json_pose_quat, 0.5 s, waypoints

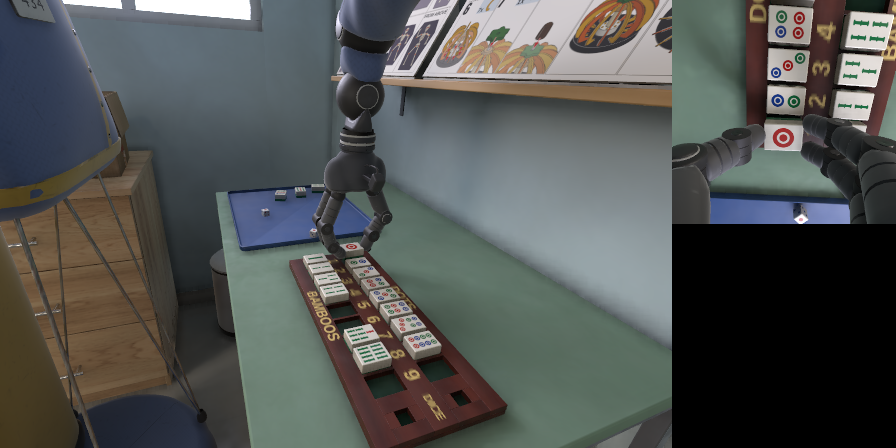R 595 -109 850, 0 0 -100, -100 -8 0, 36, tips 0 -30 177, 15 28 178, -15 29 178. Camera 406 -655 1141, 25 88 -40, 96 -26 3
{"arm": {"position": [0.595, -0.109, 0.850], "rotation": [0.002, -0.736, 0.677, 0.000], "gripper": 0.036, "thumb": [0.000, -0.030, 0.177], "index": [0.015, 0.028, 0.178], "middle": [-0.015, 0.029, 0.178]}}

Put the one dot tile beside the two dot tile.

{"arm": {"position": [0.596, -0.109, 0.843], "rotation": [0.002, -0.728, 0.685, -0.003], "gripper": 0.021, "thumb": [0.000, -0.025, 0.175], "index": [0.015, 0.023, 0.177], "middle": [-0.015, 0.026, 0.177]}}
